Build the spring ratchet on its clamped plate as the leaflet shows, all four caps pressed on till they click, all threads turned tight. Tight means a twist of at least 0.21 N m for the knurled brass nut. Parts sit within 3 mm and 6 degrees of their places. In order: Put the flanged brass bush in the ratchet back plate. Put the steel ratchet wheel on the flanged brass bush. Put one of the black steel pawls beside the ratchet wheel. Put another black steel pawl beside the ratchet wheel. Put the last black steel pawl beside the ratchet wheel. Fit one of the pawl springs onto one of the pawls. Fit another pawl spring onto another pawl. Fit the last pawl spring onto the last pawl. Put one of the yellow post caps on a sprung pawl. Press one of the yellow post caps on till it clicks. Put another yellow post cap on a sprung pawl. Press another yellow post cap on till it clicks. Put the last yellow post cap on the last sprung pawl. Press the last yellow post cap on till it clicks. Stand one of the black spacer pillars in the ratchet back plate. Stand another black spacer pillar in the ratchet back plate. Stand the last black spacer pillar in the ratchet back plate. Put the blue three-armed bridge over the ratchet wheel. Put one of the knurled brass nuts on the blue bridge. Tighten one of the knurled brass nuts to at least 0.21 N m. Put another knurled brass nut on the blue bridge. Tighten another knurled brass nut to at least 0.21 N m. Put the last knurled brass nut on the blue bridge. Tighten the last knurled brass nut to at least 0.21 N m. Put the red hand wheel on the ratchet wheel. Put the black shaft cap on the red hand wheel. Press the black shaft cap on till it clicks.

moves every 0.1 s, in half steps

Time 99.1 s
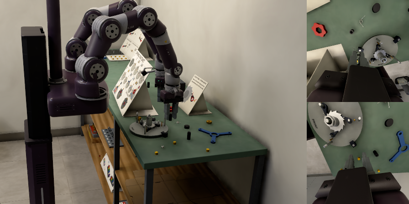C520 R525668652500600500591500542027e491552633 L514664700500600500481500402011e472550698

R463544401500494500500 L498498493500502500500
R460546396500494500500 L493492469501514502500
R465546402498494499500 L489488440502528507500
R474546427498496499500 L483484411502534507500
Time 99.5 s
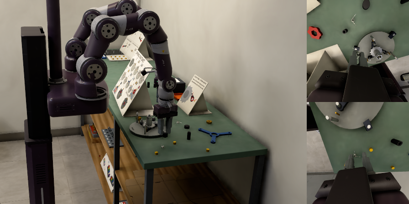C520 R519676633500600501589500546027e494554624 L513663694498600501472500404011e471550694

R484542456 L480492398501530504500
R491532481 L484530420497512497500
R495518494 L491570453494494492500
R499508502 L497578482
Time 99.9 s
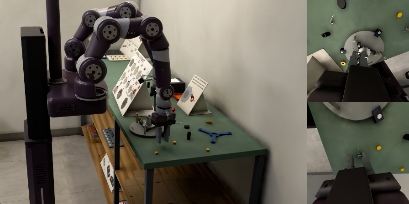C520 R517683627500600500589500546027e497559621 L510668678498600501462500408011e473553684

L499562498497494495500
R498498501500498500500 L498540501499498498500
L498522501
L498508499
